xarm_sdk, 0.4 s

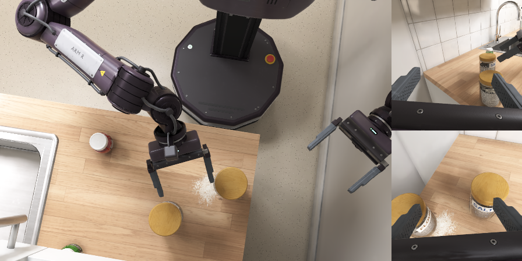R 545 -78 1076, 72 33 -61, 42 -91 1, 110. L 458 229 1151, 75 -66 -7, -65 -73 -21, 110. Camera 546 -48 1981, -14 -3 -99, -16 99 -1
right.set_servo_cartesian([545.4, -78.0, 1075.6, 179.5, -52.4, 25.2])
right.set_gripper_position(850)
left.set_servo_cartesian([458.4, 229.1, 1150.6, -108.4, -77.0, -113.1])
left.set_gripper_position(850)

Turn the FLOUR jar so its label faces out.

right.set_servo_cartesian([520.1, -47.7, 1078.2, 179.4, -52.3, 43.0])
